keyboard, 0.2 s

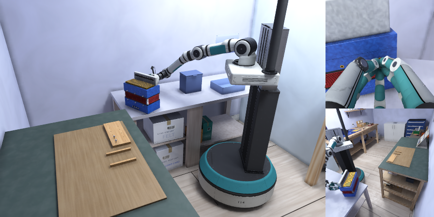R -161 702 1887, -75 14 -65, -23 86 45, 3, tips 0 -10 147, 9 -3 148, 5 8 148, -6 8 147, -9 -3 147. Base. Camera 1510, 0 44 90, 100 1 0

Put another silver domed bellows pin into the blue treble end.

> a2 s1 x3 thumb 0 -1 0 index 1 0 0 middle 1 1 0 ring -1 1 1 little -1 0 1
